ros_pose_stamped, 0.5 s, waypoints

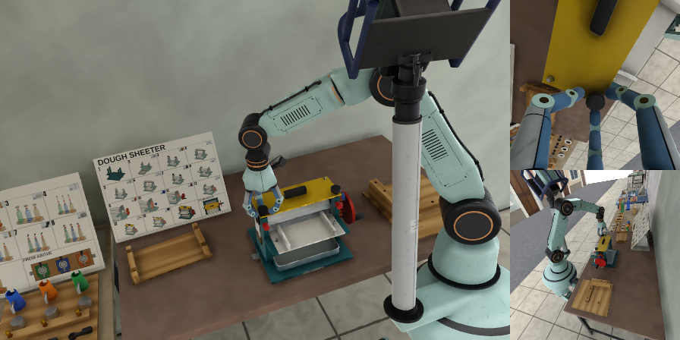R 269 424 225, 1 1 -100, -99 11 0, 37, tips 0 -27 147, 23 13 146, -23 13 147. Base. Camera -596 655 978, 80 -21 -57, -31 -95 -10
pose: {position: {x: 0.2687, y: 0.4237, z: 0.2248}, orientation: {x: -0.669, y: 0.744, z: 0.001, w: 0.005}}
gripper: {position: 0.0369}
thumb: {thumb_x: 0.0000, thumb_y: -0.0267, thumb_z: 0.1468}
index: {index_x: 0.0226, index_y: 0.0132, index_z: 0.1462}
middle: {middle_x: -0.0229, middle_y: 0.0133, middle_z: 0.1468}
base: {forward: 0.0000, left: 0.0000, turn_left: 0.000}

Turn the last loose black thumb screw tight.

pose: {position: {x: 0.2688, y: 0.4236, z: 0.2244}, orientation: {x: -0.731, y: 0.682, z: -0.003, w: 0.004}}
gripper: {position: 0.0368}
index: {index_x: 0.0220, index_y: 0.0127, index_z: 0.1461}
middle: {middle_x: -0.0228, middle_y: 0.0127, middle_z: 0.1467}
base: {forward: -0.0001, left: 0.0000, turn_left: 0.000}
